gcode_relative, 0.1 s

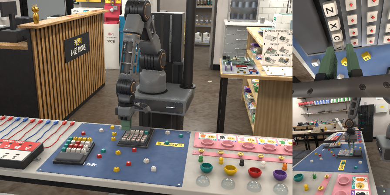R 373 -37 48, 1 0 -100, 100 9 1, 20. Base. Camera 1699 434 651, -91 -26 -31, -28 96 0

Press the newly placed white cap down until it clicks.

G91 G1 X3.4 Y0.1 Z-4.9
